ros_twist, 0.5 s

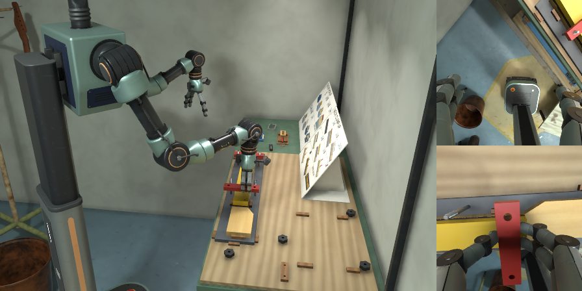R 499 -303 123, -1 1 -100, -71 -70 1, 24, tips 0 -21 145, 12 20 146, -12 20 146. L 592 183 278, 0 0 -100, 0 -100 0, 126, tips 0 75 145, 12 -74 147, -12 -74 147. Base. Camera -393 -1340 936, 53 73 -42, 81 -59 0

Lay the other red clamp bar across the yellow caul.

right_twist: {linear: {x: 0.114, y: 0.113, z: 0.001}, angular: {x: 0.00, y: 0.01, z: -0.02}}
right_gripper: {position: 0.009}
right_thumb: {thumb_x: 0.000, thumb_y: 0.000, thumb_z: 0.000}
right_index: {index_x: 0.000, index_y: 0.000, index_z: 0.000}
right_middle: {middle_x: 0.000, middle_y: 0.000, middle_z: 0.000}
left_twist: {linear: {x: 0.001, y: 0.000, z: -0.001}, angular: {x: 0.00, y: 0.00, z: 0.00}}
left_gripper: {position: 0.126}
left_thumb: {thumb_x: 0.000, thumb_y: 0.000, thumb_z: 0.000}
left_index: {index_x: 0.000, index_y: 0.000, index_z: 0.000}
left_middle: {middle_x: 0.000, middle_y: 0.000, middle_z: 0.000}
cmd_vel: {linear: {x: 0.000, y: 0.000}, angular: {z: 0.000}}
